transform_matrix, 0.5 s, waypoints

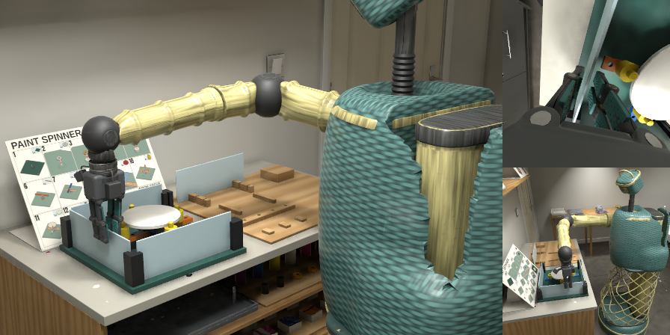R 552 419 109, 0 1 -100, 9 -100 -1, 20. Base. Camera -879 1062 731, 77 -57 -29, -60 -80 -1
matrix: 0.996 0.089 -0.001 0.552 0.089 -0.996 0.013 0.419 0.000 -0.013 -1.000 0.109; gripper: 0.020
base: 0.000 0.000 0.000

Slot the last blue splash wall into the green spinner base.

matrix: 0.996 0.089 -0.001 0.553 0.089 -0.996 0.013 0.420 0.000 -0.013 -1.000 0.132
